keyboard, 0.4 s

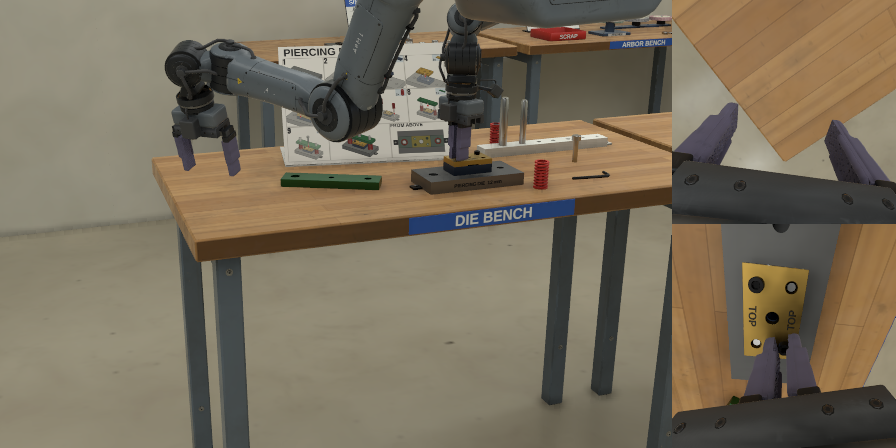R 264 491 1896, -1 100 0, 57 0 -82, 12. L -245 449 1664, 12 97 22, 89 -1 -45, 94. Base. Camera 566, 0 32 95, 100 1 0

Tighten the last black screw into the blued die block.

R> e26 x12
